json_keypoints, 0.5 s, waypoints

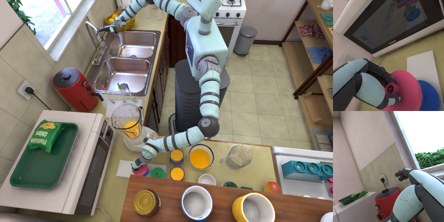R 585 -261 1274, 0 98 -19, 94 7 35, 81, tips 13 -31 89, 18 110 90, 3 110 91. L 453 581 1038, 1 0 -100, -91 -42 -1, 16, tips 13 -23 105, 20 -51 106, 5 -52 105. Base. Camera 289 850 2026, -3 -52 -85, -99 13 -5
{"right": {"points": [584.8, -378.4, 1297.0, 537.4, -264.2, 1256.5, 631.6, -257.1, 1291.3], "thumb": [12.7, -31.1, 89.2], "index": [18.2, 110.0, 89.6], "middle": [3.3, 110.3, 90.8]}, "left": {"points": [452.8, 580.5, 1158.3, 437.2, 573.4, 1038.2, 469.5, 588.2, 1038.4], "thumb": [13.2, -23.4, 104.5], "index": [20.1, -51.3, 105.7], "middle": [4.7, -51.8, 105.4]}, "base": [0.0, 0.0, 0.000]}

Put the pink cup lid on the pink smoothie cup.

{"right": {"points": [584.9, -378.6, 1296.9, 537.6, -264.4, 1256.4, 631.8, -257.4, 1291.2], "thumb": [12.7, -30.5, 89.2], "index": [18.3, 110.0, 89.6], "middle": [3.2, 111.0, 91.4]}, "left": {"points": [306.5, 628.9, 1204.7, 299.5, 621.8, 1084.6, 314.3, 636.1, 1084.7], "thumb": [14.8, -40.1, 99.4], "index": [18.2, -42.8, 102.9], "middle": [4.6, -45.6, 103.1]}}
